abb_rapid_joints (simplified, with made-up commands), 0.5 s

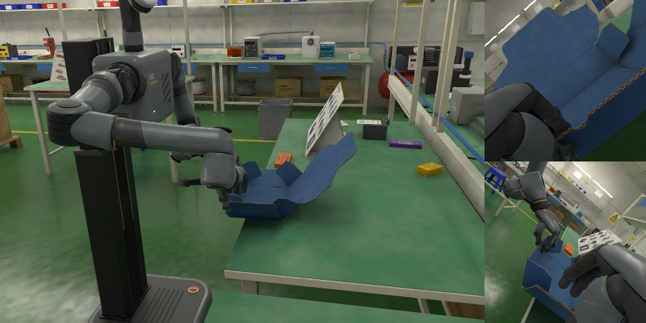R joints 7 86 -16 98 143 -76 -92, 435 -338 931, 1 36 -93, 0 93 36, 52, tips 17 13 124, 27 81 125, 6 81 124, -16 81 121. L joints 5 29 -74 121 -41 -81 79, 374 -8 832, 30 -1 -95, -95 4 -30, 0, tips 17 -38 123, 24 -52 124, 6 -52 124, -13 -51 121. Torso joints 661. Base. Camera 666 -1320 1413, -18 92 -35, 98 19 -2
T_ROB_R: MoveAbsJ [7.0,85.6,-15.5,98.1,143.5,-75.7,-91.6], v10, fine, tool0;
T_ROB_R: g_MoveTo 51.7;
T_ROB_R: Set_thumb [16.6,12.6,123.7];
T_ROB_R: Set_index [26.6,80.5,124.6];
T_ROB_R: Set_middle [5.6,81.0,124.2];
T_ROB_R: Set_ring [-15.7,81.4,120.6];
T_ROB_L: MoveAbsJ [5.2,29.2,-74.2,121.4,-40.7,-81.1,78.5], v10, fine, tool0;
T_ROB_L: g_MoveTo 0.0;
T_ROB_L: Set_thumb [17.2,-38.4,123.0];
T_ROB_L: Set_index [24.0,-52.3,124.3];
T_ROB_L: Set_middle [5.6,-52.3,124.1];
T_ROB_L: Set_ring [-12.9,-51.0,120.8];
Set_torso [661.3];
Set_base [0.0,0.0,0.0];

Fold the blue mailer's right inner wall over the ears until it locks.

T_ROB_R: MoveAbsJ [18.1,60.2,-20.9,62.2,138.0,-95.1,-106.0], v300, fine, tool0;
T_ROB_R: Set_thumb [17.0,13.5,123.0];
T_ROB_R: Set_index [26.4,80.6,124.8];
T_ROB_R: Set_middle [5.6,80.4,124.3];
T_ROB_R: Set_ring [-15.6,81.5,120.5];
T_ROB_L: MoveAbsJ [5.1,29.2,-74.2,121.4,-40.7,-81.1,78.6], v10, fine, tool0;
T_ROB_L: Set_thumb [21.8,-64.4,111.0];
T_ROB_L: Set_index [23.0,-38.0,117.9];
T_ROB_L: Set_middle [5.6,-45.8,120.4];
T_ROB_L: Set_ring [-13.0,-45.8,118.3];
